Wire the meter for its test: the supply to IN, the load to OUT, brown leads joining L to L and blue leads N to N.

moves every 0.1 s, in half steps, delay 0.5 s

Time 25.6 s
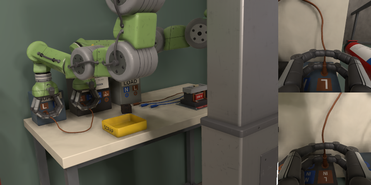C513 R441580531498600503417500445000t518495629i518504629m482511629r482489628e514511502 L408580508499600501417500444000t519505629i518495629m482489629r482511629e465521455

Rt500486503i500515502m500509502r500491502 L505500496503500500500t500514502i500485502m500491502r500508502
R504500499501500502500t500486503i500517503m500510502r500490502 L503500498t500515503i500483503m500490502r500509502
Rt500492501i500511502m500509502 L502498499501500502500t500509502m500491502r500508502
Rt500498499i500504500m500503500r500497500 Lt500502500i500496500m500497500r500503500
Rt500501499r500501500 Lt500499500
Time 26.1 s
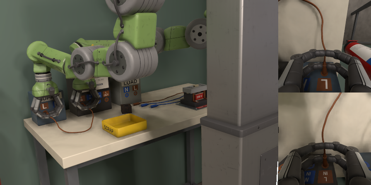C513 R441580531497600505417500445000t519493629i518504629m482511629r482489629e515512501 L408580508499600502417500444000t519506629i518496629m482489629r482511629e465522454

Ri500499500m500498500r500501500 Lt500498500i500501500m500501500r500499500
Lt500499500
R503498498
hold
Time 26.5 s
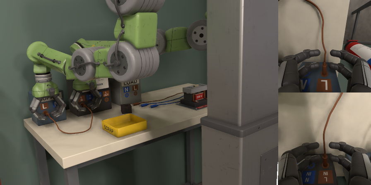C513 R441580531497600506417500445025t518479631i518520631m482521631r482480631e516512501 L408580508498600503417500444026t519521631i518480631m482479631r482520631e466522453

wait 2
R508488491 L507490492
R518476484500502500500 L515480486
R533462477500506500500 L529468478500496500500
R552452476500510500500 L546460478500490500500
R572444485500520500500 L566460485500480500500
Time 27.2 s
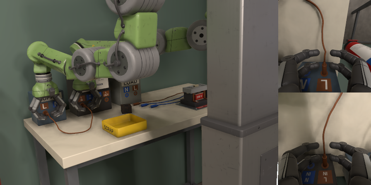C513 R441580531497600506417500445023t518480630i518519631m482519631r482480631e516512501 L408580508498600503417500444023t519520631i518480631m482480631r482520631e466522453

R589444498499530498500 L585464496499470498500
R598448516498538497500 L598472516499458498500
R603456532496544498500 L602478535497450500500
R604464544496550498500e560496509 L604486547499446498500
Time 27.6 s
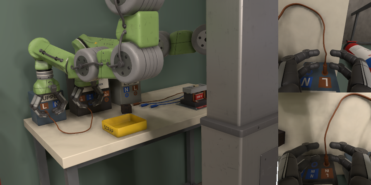C513 R446573527496600506415500448023t518480630i518519631m482519631r482480631e522516497 L413574504498600503419500442023t519520631i518480631m482480631r482520631e470522450

R605472548498552497500e562492508 L604490551499444498500e519506508
R606478550498554497500 L604494551499442498500e525512523
R608484549498556497500 L603494550500442497500e525512526
R607488551498558497500 L602496551500440497500
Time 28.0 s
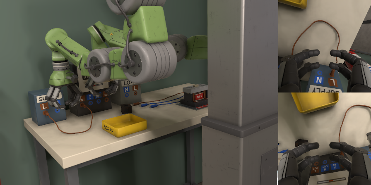C513 R465563529497600505404499471023t518480630i518519631m482519631r482480631e536518496 L431568507497600502438500421023t519520631i518480631m482480631r482520631e480523447

R608492553499558498500 L600496552500440497500
R608500553499558498500 L598498553502440499500e522504536
R610502555499558498500 L597500552502440499500e527498535
R610504555497554500500 L595504548500444497500e525498536
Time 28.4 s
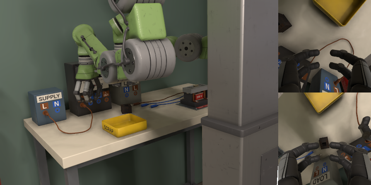C513 R487558539499600504400499509023t518480630i518519631m482519631r482480631e550519497 L453567518497600500475500403023t519520631i518480631m482480631r482520631e487526451

R608506553497550500500 L592504548502448499500
R603510550499544498500 L586508543502456499500
R595512546499536498500e516504505 L578512539502464499500e524508532
R581516537499524498500e515498506 L563516530502476499500e521506524
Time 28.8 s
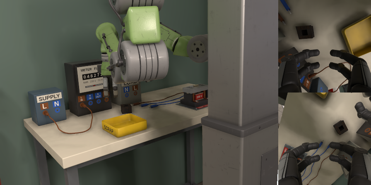C513 R509557550500600502413499548023t518480630i518519631m482519631r482480631e561520498 L473567529498600499519500402023t519520631i518480631m482480631r482520631e492526458

R563514527502516499500 L550514522502484499500
R543510517502510499500 L533510513503490498500
R526506508 L519504505
R511502502 L508502501
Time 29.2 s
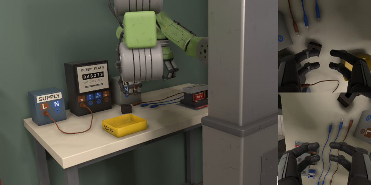C513 R530559561500600500432500573023t518480630i518519631m482519631r482480631e568522499 L492569539498600499549499413023t519520631i518480631m482480631r482520631e498527466

L502498499500500500500
hold
hold
hold
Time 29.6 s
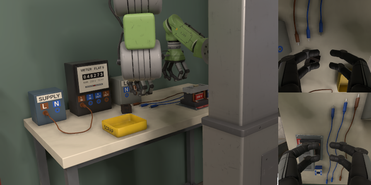C513 R541562566500600500438500579023t518480630i518519631m482519631r482480631e572523499 L500571543499600499556500417023t519520631i518480631m482480631r482520631e501529468

hold
R498498497 L498500497
R496498498 L495500496
hold
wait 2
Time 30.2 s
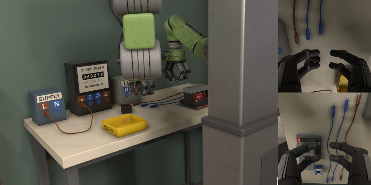C513 R541562566501600500438500579023t518480630i518519631m482519631r482480631e572523499 L500571543499600499556500417023t519520631i518480631m482480631r482520631e501529469

B500497500
B502487500
B504473500
B506460500
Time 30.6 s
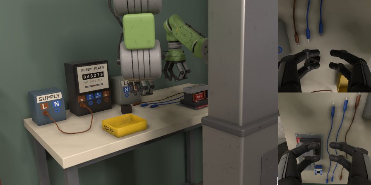C513 R541562566501600500438500579023t518480630i518519631m482519631r482480631e571523499 L499572543499600499556500417023t519520631i518480631m482480631r482520631e501529469

B507454500
B507455500
R502500499 B506462500
B503476500
B501491500
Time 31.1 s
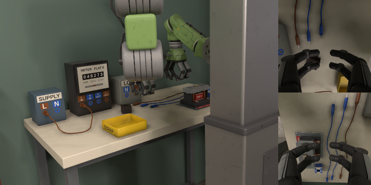C513 R544561570501600501438500579023t518480630i518519631m482519631r482480631e579523506 L503571546500600500556500417023t519520631i518480631m482480631r482520631e508529475

hold
hold
hold
hold
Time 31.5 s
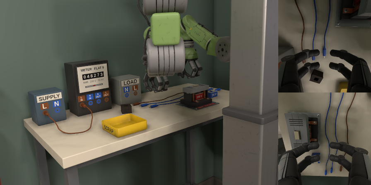C513 R560563585500600500438500579023t518480630i518519631m482519631r482480631e590523517 L519572561499600498556500417023t519520631i518480631m482480631r482520631e520529486

L509500506
hold
hold
hold
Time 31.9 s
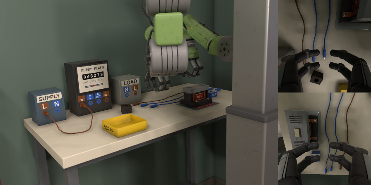C513 R558561582501600501438500579023t518480630i518519631m482519631r482480631e590523517 L517571559500600500556500417023t519520631i518480631m482480631r482520631e519529486

hold
R511496504t500499500i500502500m500502500r500499500 L500500497
R529494515t500493500i500507500m500507500r500493500e506502511 L502504499
R551492531500502500500t500487501i500513500m500513500r500488500e511500517 L502508499
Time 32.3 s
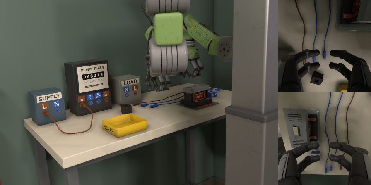C513 R560562584500600500438500579023t518480630i518519631m482519631r482480631e591523517 L519572561499600499556500417023t519520631i518480631m482480631r482520631e520529486

R570490542500504500500t500486506i500516508m500516508r500484508e513494527 L502512499
R588488553500504500500t500486511i500515512m500515512r500485512 L500514497
R602494558500506500500t500491510 L500516497
R605504561t500495506 L499516498
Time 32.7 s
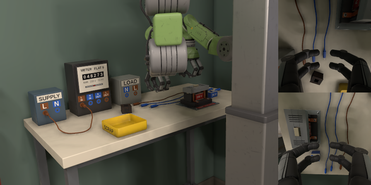C513 R561562584501600500438500579025t518480630i518520631m482520631r482480631e591523518 L519572560499600499556500417023t519520631i518480631m482480631r482520631e520529486

R601516559502504499500i500501501m500501501r500499501e527494545 L499516498
R588534553502504499500 L499516498
R576550543 L499516496
R553556530502502499500 L499512496
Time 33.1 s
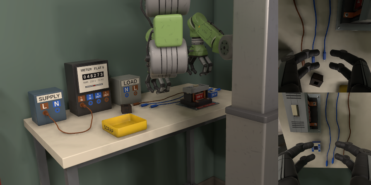C513 R577560594500600500440500580061t518462639i518539640m482539640r482461640e595521524 L519575560499600499556500417023t519520631i518480631m482480631r482520631e520531486

R536554520 L499510496
R520542510 L499506496
R511526504 L500504497
R504512499
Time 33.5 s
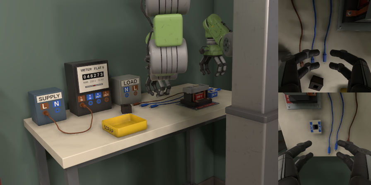C513 R597565607500600499443501582066t518459643i518541643m482541643r482459642e601523533 L519578561499600499556500417023t519520631i518480631m482480631r482520631e520533485

hold
hold
hold
hold
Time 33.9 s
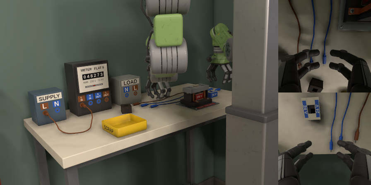C513 R604576611500600499443501582066t518459643i518541643m482541643r482459642e602527535 L519581560499600499556500417023t519520631i518480631m482480631r482520631e520534485

hold
hold
hold
R498508497e500496500 Le500490500
R495522496
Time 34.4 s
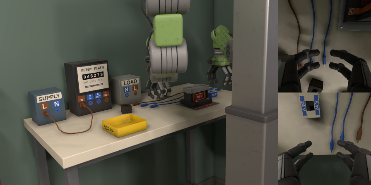C513 R604577611500600500443500582066t518459643i518541643m482541643r482459642e602528535 L519581560499600499556500417023t519520631i518480631m482480631r482520631e520534485

R494536495
R494542495
R498534494
R501520492
R509508486
R513500477 L500498497
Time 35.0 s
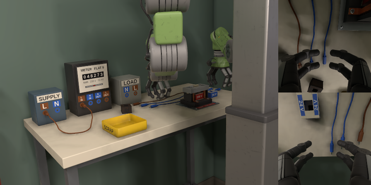C513 R604581611500600500443501583066t518459643i518541643m482541643r482459642e602529535 L519581560499600499556500417023t519520631i518480631m482480631r482520631e520533485

R515498473
R513498475
R511498479
R509498486
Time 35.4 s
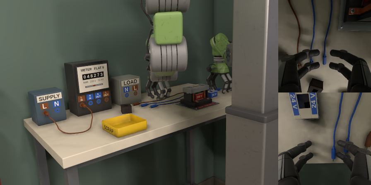C513 R604587610500600500443500582066t518459643i518541643m482541643r482459642e602531534 L519581561499600499556500417023t519520631i518480631m482480631r482520631e520533485

R506498491
hold
hold
hold
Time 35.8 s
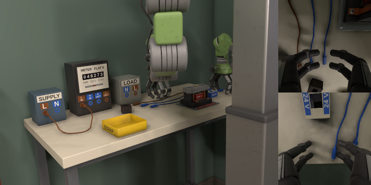C513 R607587605500600500443500582066t518459643i518541643m482541643r482459642e603533528 L519581560499600499556500417023t519520631i518480631m482480631r482520631e520533485

R497498500500502500500t500501498i500499498m500499498r500501498 L499500498
R496498501t500505494i500493491m500493491r500507491 L499504498
R491498502500504500500t500512488i500488488m500488488r500512488 L499508496
R490498503500506500500i500489491m500489491r500511491 L499510496
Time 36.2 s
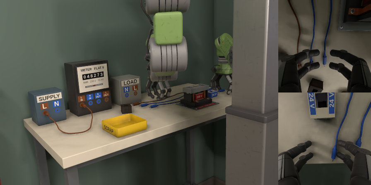C513 R608587604500600500443500582066t518459643i518541643m482541643r482459642e603533528 L519581561499600499556500417023t519520631i518480631m482480631r482520631e520533485

R488496504502506499500i500490496m500490496r500510496 L500512497
R486498505502506499500t500503498i500494499r500506499 L499512498
R485498507500506500500t500503500i500495500m500495500r500505500 L499512498
R488498507500506500500t500504500 L500512497
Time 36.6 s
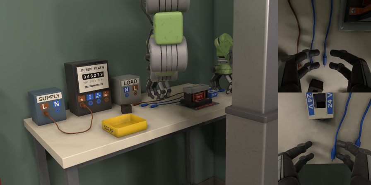C513 R607587605500600500445500583052t518465636i518533635m482533635r482467635e603533528 L519582561499600499556500417023t519520631i518480631m482480631r482520631e520533485

R488496507503506500500t500501500i500495498m500495498r500505498 L500512497
R486498505503506500500t500505497i500489495m500489495r500511495 L499512496
R488498504500506500500t500501500i500499500m500499500r500501500 L498512497
R490502503500504500500t500502501i500504502m500504502r500496502 L499510498
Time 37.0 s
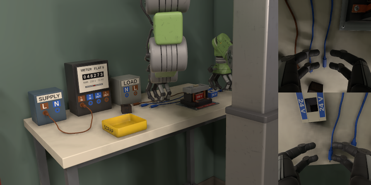C513 R604587607501600500449501586035t518473631i518524631m482524631r482476631e602533530 L519585561499600499556500417023t519520631i518480631m482480631r482520631e520534485

R494506502500502500500 L499510498
R497510500500502500500 L500508497
R499510498 L500508497
R499510498 L500506497
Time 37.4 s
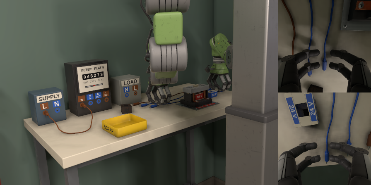C513 R602587608501600501452500588024t518477629i518517628m482517628r482483628e602533531 L519587560499600499556500417023t519520631i518480631m482480631r482520631e520535484

R500508497 L499504496
L499502496
R500500497 Lm500501500
hold
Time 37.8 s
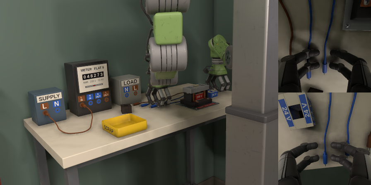C513 R601589609501600500454500589029t518477631i518522631m482522631r482478631e601534532 L519590561499600499556500417023t519520631i518480631m482480631r482520631e520537484

hold
hold
hold
hold
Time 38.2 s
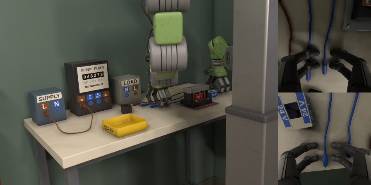C513 R601590609501600500454500589029t518477631i518522631m482522631r482478631e601534532 L519590561499600499556500417023t519520631i518480630m482480631r482520631e520537484

hold
R499500498t500507500i500495500m500495500r500505500 L499502498500498500500t500495500i500505500m500505500r500495500
R499500498500498500500
Ri500495500m500495500r500505500 Li500505500m500505500r500495500
R499500498500500500500t500502500i500495500m500495500r500505500 Lt500497500i500505500m500505500r500495500
Rt500502500i500495500m500495500r500505500 Li500505500m500505500r500495500
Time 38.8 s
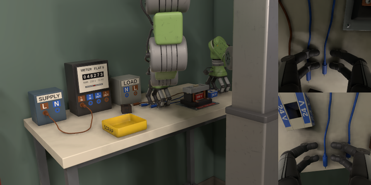C513 R601590609501600500454500589029t518477631i518522631m482522631r482478631e601534532 L519590560499600499556500417023t519519631i518481630m482481631r482520631e520537484

Ri500495500m500495500r500505500 Lt500497500i500505500m500505500r500495500
Rt500503500i500495500m500495500r500505500 Lt500497500i500505500m500499500r500501500
Rt500503500i500495500m500498500r500502500 L501502494500502500500t500496500i500505500
Rt500504500i500495500m500500499r500500499 L499502496500500500500t500496500i500505500m500499499r500501499
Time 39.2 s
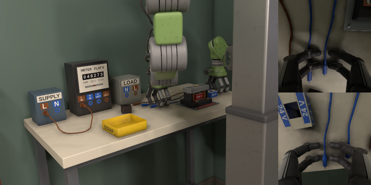C513 R601590609501600500453500588017t518484631i518517631m482517631r482483631e601534532 L519590561499600499557500418013t519515630i518486630m482486630r482515631e520537484

R500500497t500504500i500495500 L500502497t500496500i500505500
Rt500504500i500495500 Lt500496500i500505500
Rt500504500i500495500 Lt500501500i500501500
Rt500504500i500495500 Lt500492494i500513491m500513493r500487493
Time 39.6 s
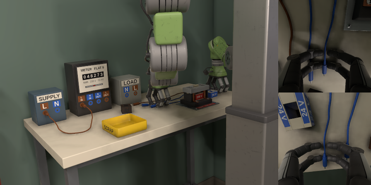C513 R601590609501600500453500589009t518487631i518512631m482513631r482487631e601534532 L519590561499600499557500418004t519511630i518491630m482487631r482513631e520537484

Rt500502499i500499499 Lt500484487i500524480m500525483r500475483
Rt500508494i500486491m500487493r500513493 Lt500478482i500531471m500530475r500470475
R500500497t500516487i500475480m500476483r500524483 L500500497500502500500r500471476
R500496497t500522481i500469470m500470475r500531474 L500496497m500529477r500471477
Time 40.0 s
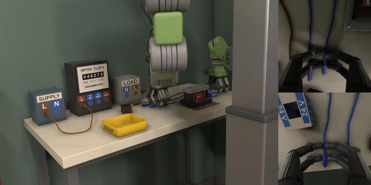C513 R601590609501600500453500589000t518491631i518507631m482514630r482486630e601534532 L519590561499600500557500418000t519509631i518494631m482486630r482514630e520537484

R499488498502502499500t500521482i500470471r500530475 L500490497t499481486i500529474m500529477
R499478498i500470472m500471478r500530476 L500480497
R499470498t501519485i500472474 L498472497t499481485i500529473
R499464496 L498464497i500530472m500530477r500470477
